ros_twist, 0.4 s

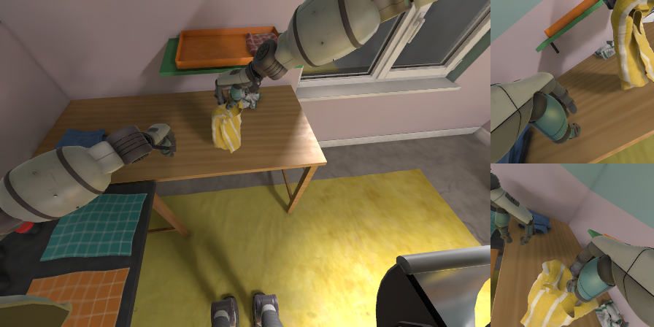R 725 5 294, 11 17 -98, 54 82 20, 0, tips 22 52 150, 29 72 154, 5 73 154. L 623 245 178, 18 0 -98, -98 -1 -18, 24, tips 21 -36 153, 30 -80 155, 5 -80 155. Base. Head -6 54. Camera 116 -7 747, 58 -6 -81, -10 -100 0

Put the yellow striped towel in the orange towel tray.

right_twist: {linear: {x: 0.027, y: -0.001, z: 0.158}, angular: {x: 0.16, y: -0.17, z: -0.46}}
right_gripper: {position: 0.000}
right_thumb: {thumb_x: 0.000, thumb_y: 0.000, thumb_z: 0.000}
right_index: {index_x: 0.000, index_y: 0.000, index_z: 0.000}
right_middle: {middle_x: 0.000, middle_y: 0.000, middle_z: 0.000}
left_twist: {linear: {x: 0.000, y: 0.000, z: 0.000}, angular: {x: 0.00, y: 0.00, z: 0.00}}
left_gripper: {position: 0.024}
left_thumb: {thumb_x: 0.000, thumb_y: 0.000, thumb_z: 0.000}
left_index: {index_x: 0.000, index_y: 0.000, index_z: 0.000}
left_middle: {middle_x: 0.000, middle_y: 0.000, middle_z: 0.000}
cmd_vel: {linear: {x: 0.000, y: 0.000}, angular: {z: 0.000}}
head: {pan: 0.00, tilt: 0.00}
